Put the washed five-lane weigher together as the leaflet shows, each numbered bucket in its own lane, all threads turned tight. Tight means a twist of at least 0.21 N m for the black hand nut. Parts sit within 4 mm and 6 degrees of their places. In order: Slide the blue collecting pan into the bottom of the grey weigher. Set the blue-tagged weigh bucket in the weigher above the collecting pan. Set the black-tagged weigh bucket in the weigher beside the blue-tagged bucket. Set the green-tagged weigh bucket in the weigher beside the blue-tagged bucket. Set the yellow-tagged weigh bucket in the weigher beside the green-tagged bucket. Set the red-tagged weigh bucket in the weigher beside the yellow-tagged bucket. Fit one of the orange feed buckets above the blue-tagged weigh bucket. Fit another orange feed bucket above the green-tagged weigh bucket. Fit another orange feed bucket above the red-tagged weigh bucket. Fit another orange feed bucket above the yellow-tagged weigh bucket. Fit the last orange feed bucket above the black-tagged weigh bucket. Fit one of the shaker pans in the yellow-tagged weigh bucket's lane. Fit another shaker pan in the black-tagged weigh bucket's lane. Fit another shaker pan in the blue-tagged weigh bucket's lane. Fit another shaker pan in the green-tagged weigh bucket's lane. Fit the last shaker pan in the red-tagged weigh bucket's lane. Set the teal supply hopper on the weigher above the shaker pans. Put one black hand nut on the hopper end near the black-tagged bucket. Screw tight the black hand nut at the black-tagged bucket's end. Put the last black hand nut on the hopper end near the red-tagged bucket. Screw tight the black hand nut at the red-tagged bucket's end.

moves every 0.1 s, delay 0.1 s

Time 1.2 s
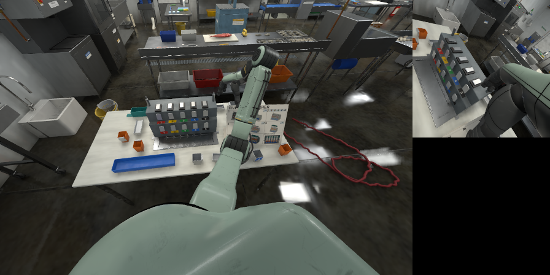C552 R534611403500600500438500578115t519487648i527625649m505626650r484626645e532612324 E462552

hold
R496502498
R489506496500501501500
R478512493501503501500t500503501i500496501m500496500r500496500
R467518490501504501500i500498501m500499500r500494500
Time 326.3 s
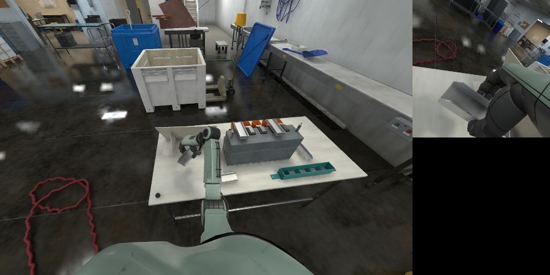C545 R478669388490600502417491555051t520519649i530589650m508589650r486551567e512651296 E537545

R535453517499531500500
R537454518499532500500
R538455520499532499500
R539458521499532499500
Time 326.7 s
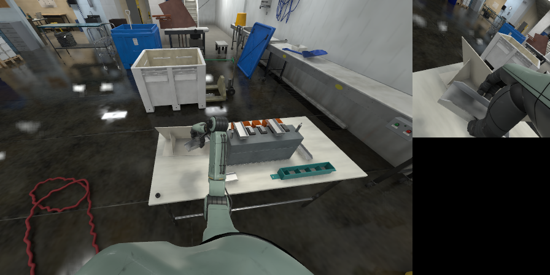C545 R494648395491599505453491588051t520519649i530589650m508589650r486551567e515648301 E537545

R540460522499532499500
R543462522500532499500
R545464523500532499500
R547468523500533498500
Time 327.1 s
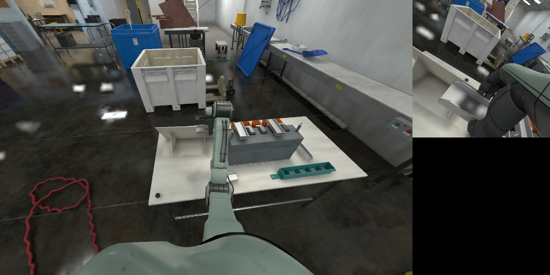C545 R512631404494599508500492600051t520519649i530589650m508589650r486551567e517639311 E537545

R549472523500533498500
R551478522500533498500
R553483521500533497500
R555490519499533497500
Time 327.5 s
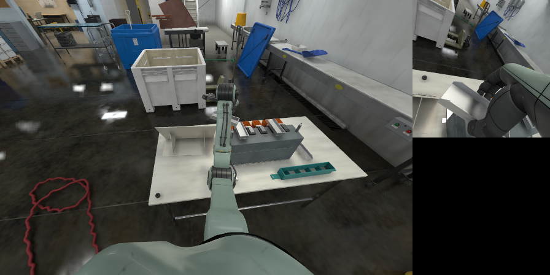C545 R534619414498600509548493587051t520519649i530589650m508589650r486551567e520627322 E537545

R556496518499532497500
R553505515499530497500
R549512513499527497500
R543520510499523497500
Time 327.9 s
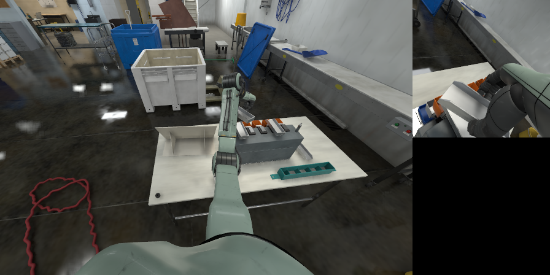C545 R558617422504600507583493555051t520519649i530589650m508589650r486551567e524614329 E537545

R536527507499520497500
R531533505500518498500
R524539504500515498500
R517541502499511498500
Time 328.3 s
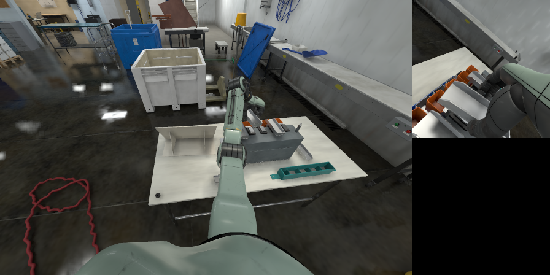C545 R575628425508600504596491525051t520519649i530589650m508589650r486551567e528606333 E537545

R509534501499507499500
R504522500
R501510499500501500500
hold
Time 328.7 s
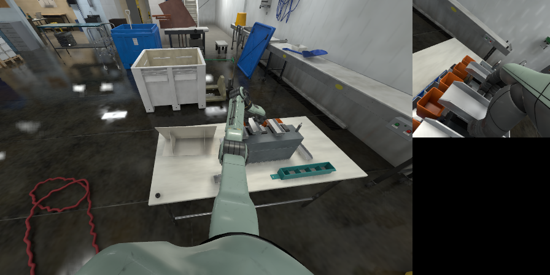C545 R580642426510600502599490514051t520519649i530589650m508589650r486551567e530604333 E537545

hold
hold
R499500500
R500502500
R500504500500499499500
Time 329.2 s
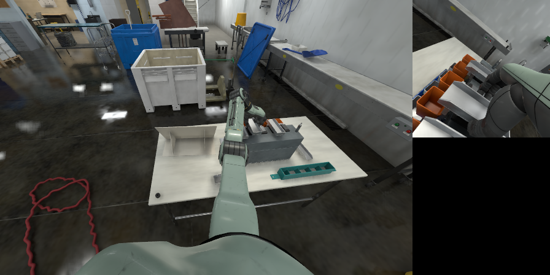C545 R580643426510600502599490513051t520519649i530589650m508589650r486551567e530604333 E537545

R501505500
R500505500
R500505500
R500505500
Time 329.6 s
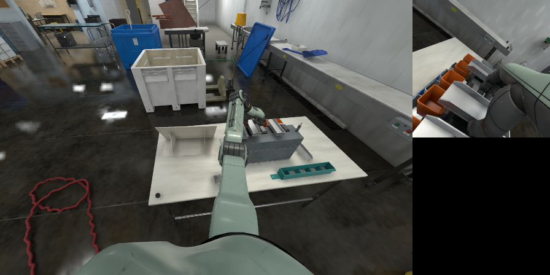C545 R580646426510599502598489514051t520519649i530589650m508589650r486551567e530605333 E537545

R500504500
R500504499
R500505499
R500505500
